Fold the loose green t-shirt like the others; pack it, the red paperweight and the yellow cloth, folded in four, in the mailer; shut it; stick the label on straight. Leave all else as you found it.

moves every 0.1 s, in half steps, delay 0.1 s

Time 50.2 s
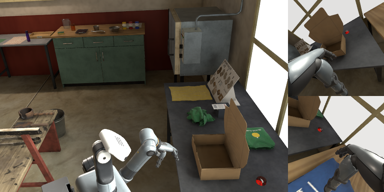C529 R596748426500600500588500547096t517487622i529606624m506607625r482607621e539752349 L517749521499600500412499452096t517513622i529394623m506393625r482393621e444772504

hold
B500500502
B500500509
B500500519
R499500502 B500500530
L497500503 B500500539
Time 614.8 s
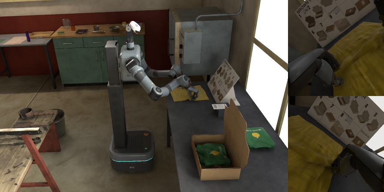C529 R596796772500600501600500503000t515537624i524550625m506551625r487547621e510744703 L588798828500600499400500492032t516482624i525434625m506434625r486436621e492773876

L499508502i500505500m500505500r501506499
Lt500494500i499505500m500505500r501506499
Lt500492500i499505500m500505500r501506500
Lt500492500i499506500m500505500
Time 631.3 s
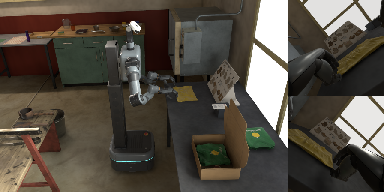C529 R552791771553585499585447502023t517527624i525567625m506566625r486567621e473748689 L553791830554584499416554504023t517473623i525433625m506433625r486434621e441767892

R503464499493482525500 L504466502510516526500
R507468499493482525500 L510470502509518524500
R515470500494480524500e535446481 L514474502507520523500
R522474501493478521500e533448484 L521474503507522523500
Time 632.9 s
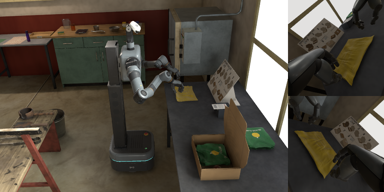C529 R561777771513599500590488542026t517526624i525568625m506568625r486568621e481739685 L561776831514599499411513544027t517475624i525432625m506431625r485431621e477762906

R535502511501478503500i501511500m500511500r499511500 L505502489500522504500m500489500
R544502515501472503500t500493500 L508504486500526504500
R547502517501468503500 L509504484500528504500
R547502517500468504500i500501500 L509502484500530504500
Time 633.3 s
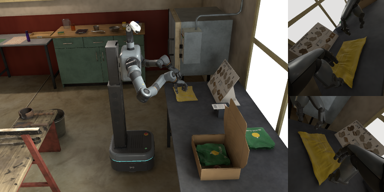C529 R568777773511599502582490557051t517513624i527580625m506580625r484580621e487737685 L562777829511599497419511558051t517487623i527419625m506419625r484419621e481760908

R547500517501470503500 L509502484500530504500
R547500517503470503500 L509504484498530504500
R545502516503468503500 L508504482498530504500
R543502517501468503500 L508504482501530503500
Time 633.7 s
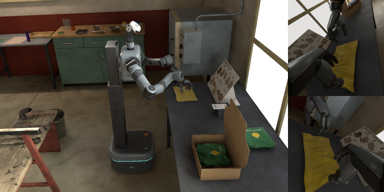C529 R578778777507600504566492575052t517512624i527581625m506581625r484581621e498733688 L564778825507600495434509575052t517488623i527419625m506419625r484419621e487756910

R538504519501468503500 L506506481501530503500
R534506522501468503500 L505506478500528504500
R528508526499470502500 L506508476500526504500
R524508530497470501500 L505510474501526503500
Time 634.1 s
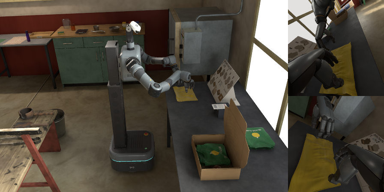C529 R586779781504600506547493588052t517512624i527581625m506581625r484581621e509731693 L566779820503600494451506587052t517488623i527419625m506419625r484419621e495753909

R518510532498468499500 L501512472502524501500
R513512534498468499500 L502512470503524499500
R509514535497468501500 L501514468503524499500
R509514535497468501500 L503514469504524502500
